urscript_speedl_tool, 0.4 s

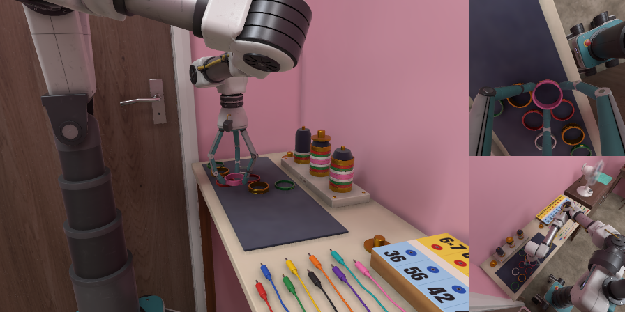R -11 369 887, 0 100 0, -78 0 62, 53, tips 0 -31 199, 28 17 199, -30 17 199. Base. Camera 416, -1 32 95, 100 4 0

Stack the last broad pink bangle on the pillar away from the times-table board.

speedl(in_tool([-0.193, -0.045, -0.098, 0.00, 0.00, -0.09]), a=5)
rq_move(200)
set_thumb([0.000, 0.000, 0.000])
set_index([0.000, 0.000, 0.000])
set_middle([0.000, 0.000, 0.000])
set_base([0.000, 0.000, 0.000])
